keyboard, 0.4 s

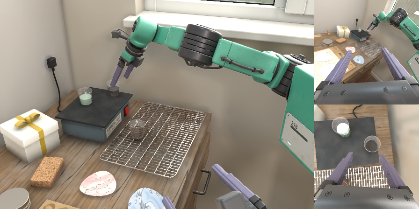R -136 517 1078, -41 88 24, 51 0 86, 72. L 55 360 367, -31 21 93, 85 -38 37, 80. Camera 687, 0 50 87, 100 0 0

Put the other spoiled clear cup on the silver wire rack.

R> a10 r9 w24 e1
